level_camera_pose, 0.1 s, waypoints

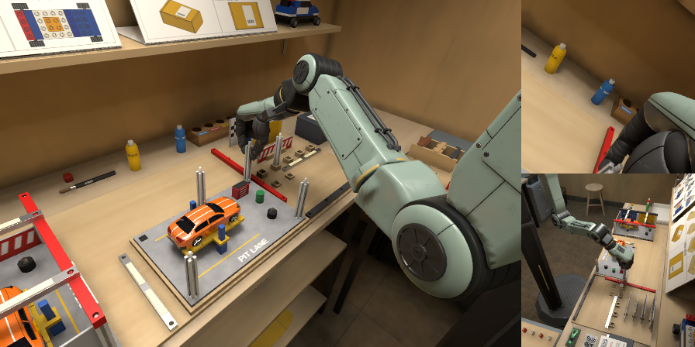R 4 368 619, -6 100 6, -67 -8 74, 0, tips 20 44 148, 22 71 150, 8 54 76, -13 52 68. Base. Camera 1292, 5 57 82, 100 -8 0
R501592405494600506433492574000t500500500i500500500m500500500r500500500 B500500500

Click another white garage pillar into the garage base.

R501593405495600506433493574000t501511496i502489497m500500501r500499500
